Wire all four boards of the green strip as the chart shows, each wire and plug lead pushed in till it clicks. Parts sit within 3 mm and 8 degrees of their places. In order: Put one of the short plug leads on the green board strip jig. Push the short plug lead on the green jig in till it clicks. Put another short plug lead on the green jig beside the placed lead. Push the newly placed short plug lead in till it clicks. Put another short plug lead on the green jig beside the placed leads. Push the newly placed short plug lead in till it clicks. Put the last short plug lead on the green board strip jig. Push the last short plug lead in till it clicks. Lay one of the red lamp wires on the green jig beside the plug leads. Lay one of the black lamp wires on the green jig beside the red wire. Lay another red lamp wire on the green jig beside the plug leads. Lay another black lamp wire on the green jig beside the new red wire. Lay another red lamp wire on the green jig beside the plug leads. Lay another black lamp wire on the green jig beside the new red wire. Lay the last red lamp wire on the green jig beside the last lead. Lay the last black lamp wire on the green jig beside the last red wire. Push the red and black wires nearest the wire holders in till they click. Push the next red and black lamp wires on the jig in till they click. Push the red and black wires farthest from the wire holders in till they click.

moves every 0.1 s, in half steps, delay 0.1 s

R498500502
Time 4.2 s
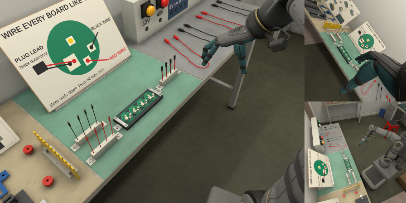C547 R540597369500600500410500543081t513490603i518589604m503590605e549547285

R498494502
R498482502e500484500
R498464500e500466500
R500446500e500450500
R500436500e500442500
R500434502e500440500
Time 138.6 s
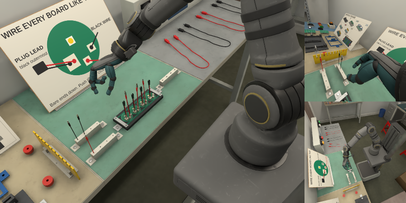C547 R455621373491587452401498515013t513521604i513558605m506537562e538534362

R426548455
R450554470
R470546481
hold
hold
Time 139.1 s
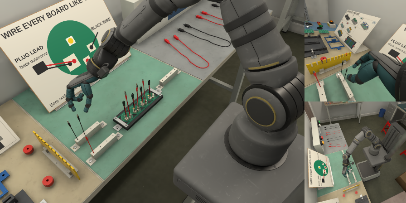C547 R440628364493587450401500515013t513521604i513558605m506537562e528540365

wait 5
R502498502
hold
hold
hold
R500500502
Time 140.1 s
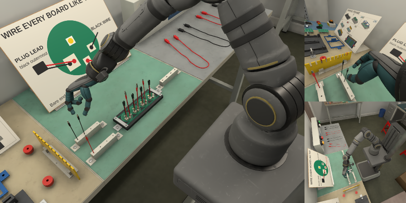C547 R440630363492587451401500515013t513521604i513558605m506537562e527541366

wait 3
R499502490t500504500i500496500
R501506478
R499506478i500496500
R500504484t500503500i500496500
Rt500503500i500496500
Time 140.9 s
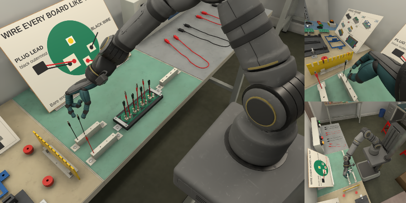C547 R439631361492587451401500515008t513525604i513554605m506537562e527541366

Ri500496500
Rt499503500i500495500
Rt499503500i500495500
Rt500503500i501495500
Rt500504500i501495500
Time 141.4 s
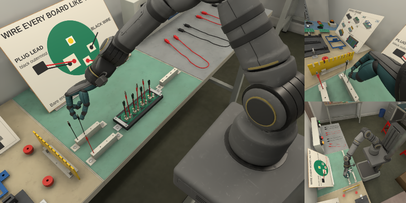C547 R439631360492587451401500515000t512529604i513548606m506537562e527541366

Rt500504500i501495499
Rt501500500i500498499
Rt500502499i500497498m500500499
Ri500497499m500500498
Rt500505499i500496500m500500497
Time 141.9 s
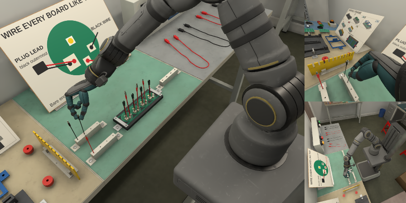C547 R439631360492587451401500515000t513530604i514545605m506537562e527541366

hold
hold
hold
hold
R502488502
R502474502
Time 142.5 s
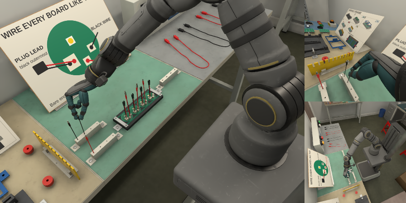C547 R439631360492587451401500515000t513531605i514545606m506537559e527541366

R502454502
R504442503
R508440511
R517450519
R515466520
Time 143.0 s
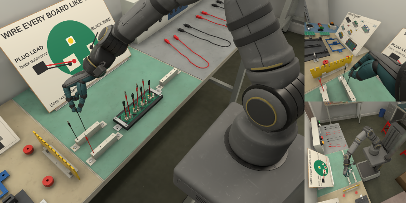C547 R440622361492587451401500515000t512531605i514545606m506537559e529537362

hold
R505492507
hold
hold
hold
R514500512
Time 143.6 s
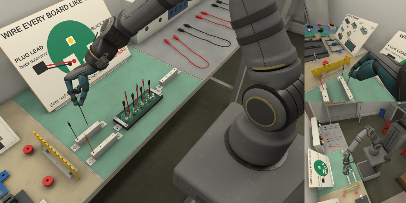C547 R442619363492587451401500515000t512531605i514545606m506537559e532535360

R528500526
R554500548500500502500
R573500565
R589500580499500504500
R598500587
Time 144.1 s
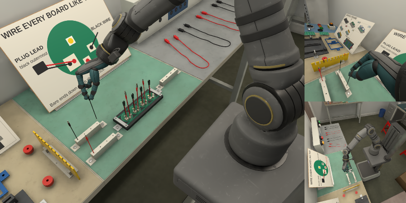C547 R450619370491587451401499515000t512531605i514545606m506537559e535534361

R604502590499498504500
R606502592
R606502592
R604502588500500502500
R598506573500500502500
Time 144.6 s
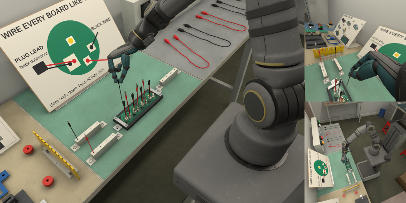C547 R469620387490586451401496515000t512531605i514545606m506537559e543533364

R589512556
R576518531500500502500
R558520515
R538514504
R520508501
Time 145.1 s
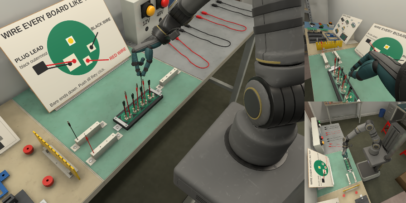C547 R485622395488586451401495515000t512531605i514545606m506537559e548534367

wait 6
R498500500
hold
hold
hold
hold
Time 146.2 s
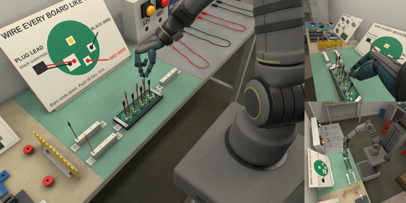C547 R486623395488586451401495515000t512531605i514545606m506537559e549534367

hold
R500506500
R500514500
R500520498
R500520500
R500518500
R500514500
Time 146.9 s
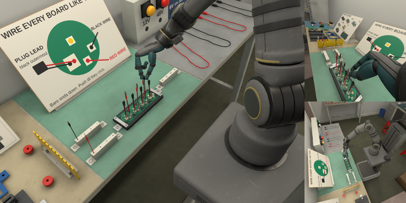C547 R486626395488586450401495515000t512531605i514545606m506537559e549535368

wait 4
R500500502
hold
hold
hold
R500502500
R500504500
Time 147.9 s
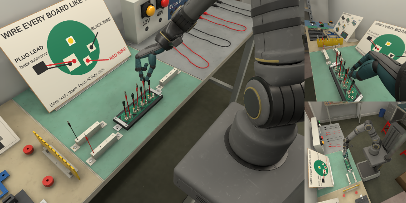C547 R486627395488586451401495515000t512531605i514545606m506537559e548535369

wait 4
Rt500502499i500498499
Rt500499500i500499500
R500502500i500501500
Rt500498500i500502500
Rt500498500i500503500
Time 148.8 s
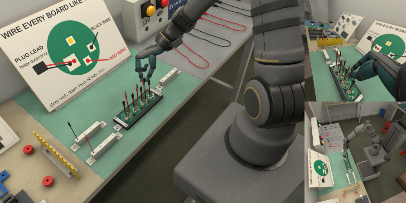C547 R486628395488586451401495515000t512530605i514546606m506537559e548536370

Rt500497500i499503500
Rt500492500i499510500m500500501
Rt500491500i499511500m500500502
Rt500494500i499508500
Rm500500502
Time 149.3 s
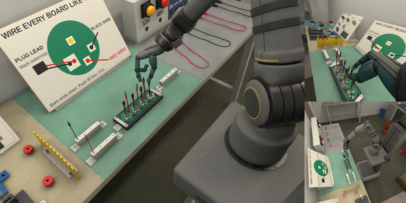C547 R486628395488586451401495515010t512523605i513554606m506537560e548536370

hold
Ri500500499
Rt500501500
hold
R500490502
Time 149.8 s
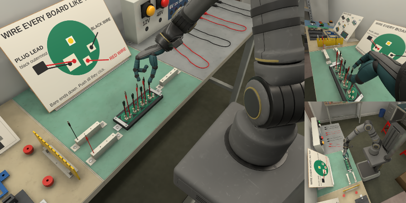C547 R486628395488586451401495515013t512521605i512557605m506537562e548536370

R499474506
R496460501
R487456490
R474462470500500498500
R456476443
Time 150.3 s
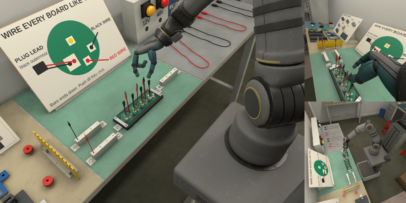C547 R485623394488586451401495515013t512521605i512557605m506537562e549534367

R441486421501500496500
R429494403
R423498394
R419500389501500496500
R420500387
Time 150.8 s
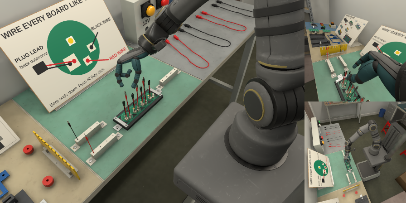C547 R473620378490587451401497515013t512521605i512557605m506537562e546530360

R420500387503500496500
R420500387503500496500
R421502389
R428514398
R440534416
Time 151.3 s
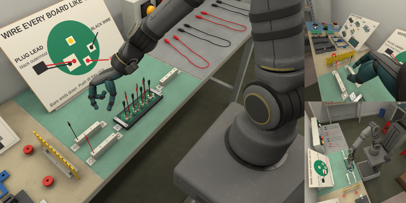C547 R458621357493587452401500515013t512521605i512557605m506537562e541529354

R454548439
R470552459
R481542475
R492526487
R497512495500500500500
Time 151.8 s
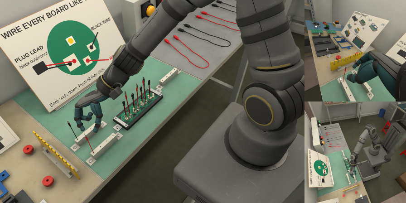C547 R450629347493587452401500515013t512521605i512557605m506537562e534533359

hold
hold
hold
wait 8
R498502486t500506500i500496500
R496506471
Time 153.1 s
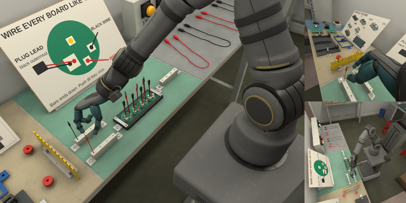C547 R450630346493587452401500515013t512522605i512557605m506537562e534534360

R494506469
Rt500505500i500496500
Rt500505500i500496500
Rt500505500i500496500
Rt500505500i500496500
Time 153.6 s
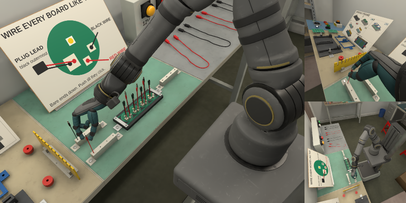C547 R449631342493588452401500515001t512530605i513551605m506537562e533535360

Rt500505500i500496500
Rt500505500i500495500
Rt500502499i500498500
Rt501504498i501497498m500500499
Rm500500498
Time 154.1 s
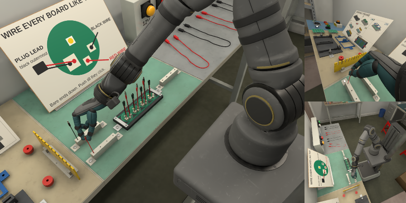C547 R449631342493587452401500515000t512533605i513548606m506537562e533535360

Rt501506499i501494499
Rt500506499m500500498
hold
hold
hold
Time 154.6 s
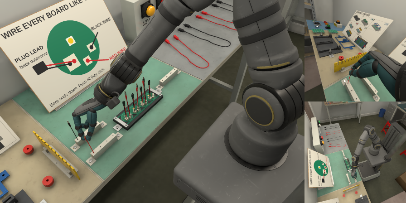C547 R449631342493587452401500515000t513534605i514548606m506537559e533535360

R500488500
R500474500
R500454500
R502440502
R508440511
R515448518
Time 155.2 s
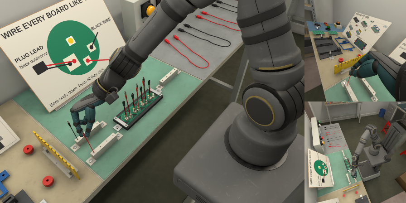C547 R449626342493587452401500515000t512534605i514548606m506537559e535532356

R517466521
hold
hold
hold
hold
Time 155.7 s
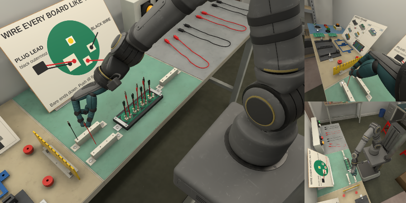C547 R451619344493587452401500515000t512534605i514548606m506537559e539529351

R512498516
R528500532498500502500
R550500558
R569500579495500503500
R585500595493500505500
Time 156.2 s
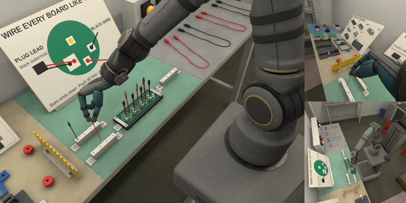C547 R456619349492587451401499515000t512534605i514548606m506537559e540528351

R591500607493500505500
R597502611495500505500
R596502613495500503500
R596502613
R594502615
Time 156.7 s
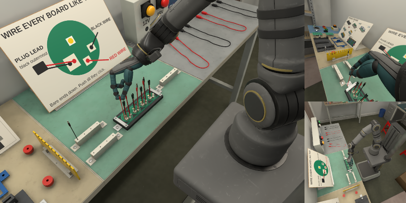C547 R473619369489585449401496515000t512534605i514548606m506537559e546528353

R594502615
R593504613
R579506607
R563512596
R537518580
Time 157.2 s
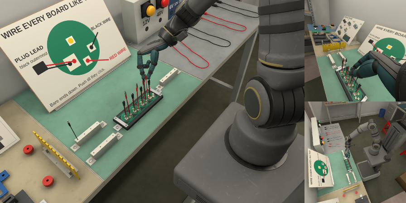C547 R490620391489585448401496515000t512534605i514548606m506537559e550531361

R515520563
R502516541
R499510522
hold
hold
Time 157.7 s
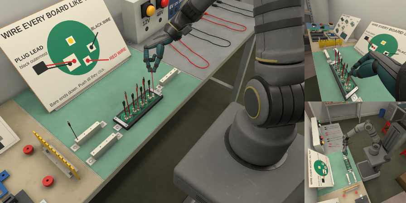C547 R493623400489585448401496515000t512534605i514548606m506537559e550535369

hold
Rt502505499m500500499
hold
hold
R498500500
hold
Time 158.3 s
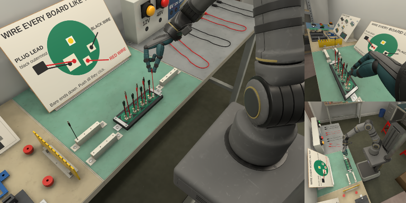C547 R493623401489585448401496515000t513534605i514547606m506537558e550535369

hold
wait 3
R498506500
R496514499
R494518499
R496520501
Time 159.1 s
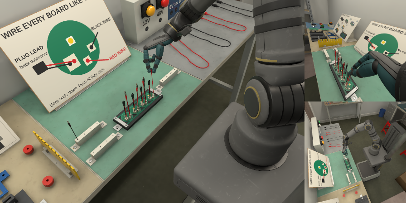C547 R493624400489585448401496515000t513534605i514547606m506537558e550536370

R498516502
R500514502
hold
R500506500
hold
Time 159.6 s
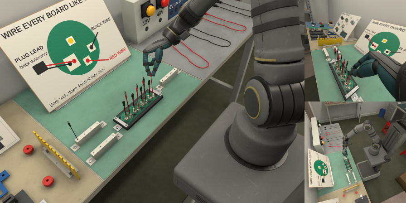C547 R492627400489585448401496515000t513534605i514547606m506537558e549537372

hold
Rt500505498
hold
hold
hold
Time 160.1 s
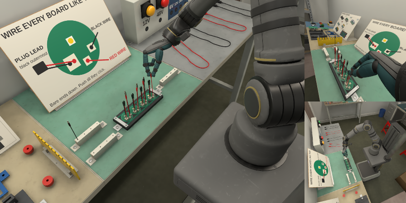C547 R492627400489585448401496515000t513534605i514547606m506537558e549537372

hold
hold
R500502500
R500504500
hold
hold
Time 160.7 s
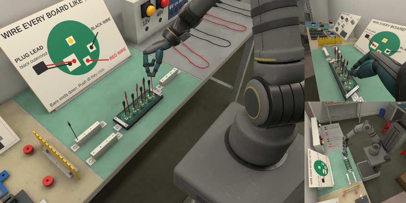C547 R492628400489585448401496515000t513534605i514547606m506537558e549537372

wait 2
Rt500503499i500497499
R500500502t500499500i500499500
Ri500501500
Rt500498500i500502500
Rt500498500i500503500
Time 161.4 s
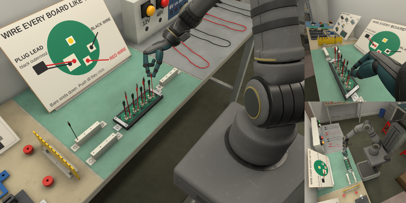C547 R492628400489585448401496515000t513532605i513548607m506537558e549537372

Rt500497500i500503500
Rt500492499i499507499m500500502
Rt500490499i499508499
Rm500499503
Rm500500502
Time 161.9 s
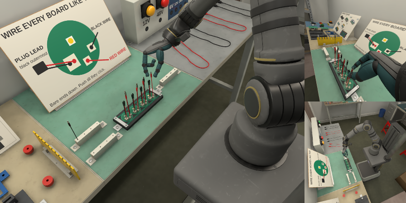C547 R492628400489585448401496515007t512526605i513554606m506537560e549537372

Ri500501500
Rm500500501
R500490502
R499474504
R496462501
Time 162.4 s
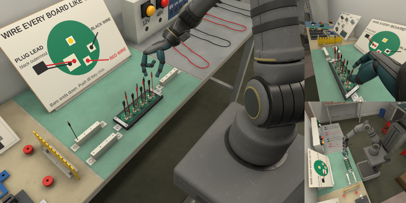C547 R492628401489585448401496515013t512521604i513558605m506536562e549537372

R485456494
R465462479
R441474459500500498500
R420488440
R406496427502500498500
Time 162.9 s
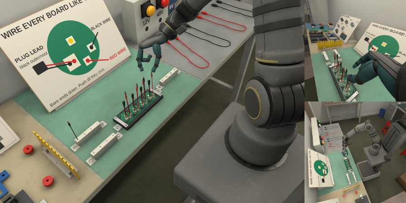C547 R488621398489585448401497515014t512521604i513558605m506536562e549534368

R397498420502500498500
R393498417
R391498415500500498500
R391498415500500498500
R391498415502500498500
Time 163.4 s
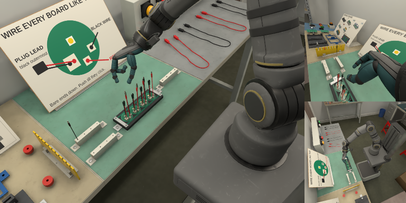C547 R469620384491586449401498515013t512521604i513558605m506536562e543533364

R392500413502500498500
R392500413
R393504415
R402516425500502498500
R418534437
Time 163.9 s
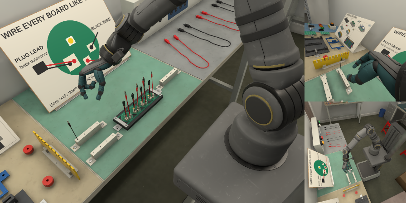C547 R448621368492586450401500514013t512521604i513558605m506536562e534535362

R440548455
R460552470
R476542482502500502500
hold
R494512497
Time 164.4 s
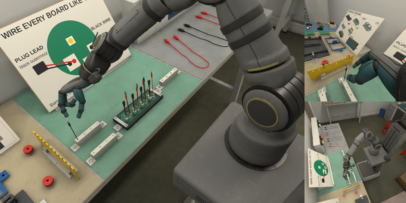C547 R436628358493586450401501515013t512521604i513558605m506536562e525541364

hold
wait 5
R502498502
hold
hold
hold
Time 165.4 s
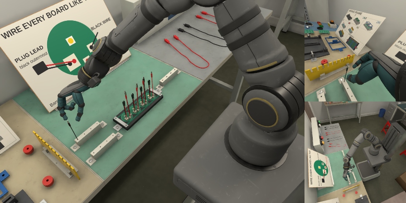C547 R435630358492587450401500515013t512521604i513558605m506536562e525542365

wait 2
R496502485t500504500i500495500
R492506473
R492506471t500504500i500494500
Rt500504500i500494500
Ri501494500
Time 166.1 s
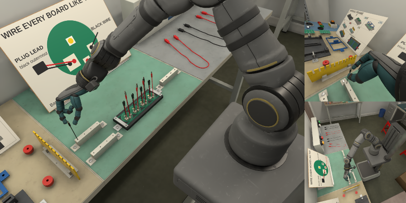C547 R434631355492587450401500515007t513525604i513552606m506536562e524542364

Rt500503500i501494500
R500500500t500503500i501494500
R500500500t500504500i501494499
Rt500504500
Rt500504500i500497499
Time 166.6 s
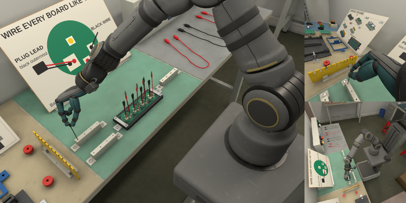C547 R434631354492587450401500515000t513529604i514544606m506536562e524542364

Rt500502499i500497499
Ri500496499m500500498
Rt500502499i501495499
Rm500500498
Rt501504499m500500498
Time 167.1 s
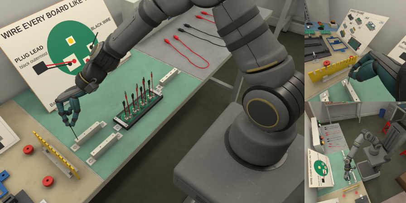C547 R434631354492587450401500515000t512529604i514543605m506536560e524542364

hold
hold
Rt500502500i500499500
Rt499500500i499500500m500500501
Rt500499500i500501500
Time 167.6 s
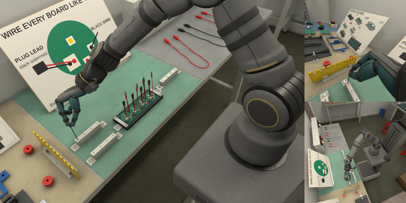C547 R434631354492587450401500515000t513529604i514543605m506536559e524542364

Rt500498500i500502501
Rt500498499i500503500
Rt500497500i499504501
Rt500492500i499513500m500500501
Rt500492501i499513500m500500502
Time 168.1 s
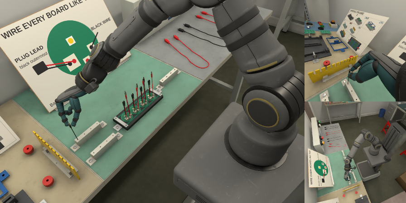C547 R434631354492587450401500515003t512526604i514546606m506536560e524542364

Rt500495500
Rt500499500
Rt500501500
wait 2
Rm499500501
R501498506
R502496514
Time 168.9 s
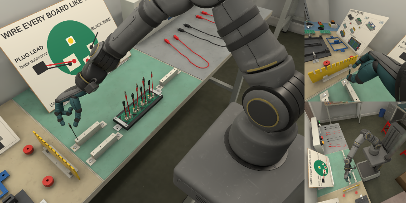C547 R434631354492587450401500515014t512521605i513558606m505536562e524542364

R505494521
R504494525
R505494521
R502496514
hold
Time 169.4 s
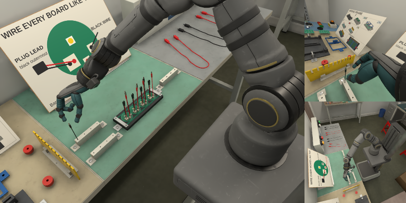C547 R435630357492586450401500515014t512521605i513558606m505536563e524542365

hold
hold
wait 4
R503502480t501506500i500494500
R505506464
R506506462t500506500i500494500
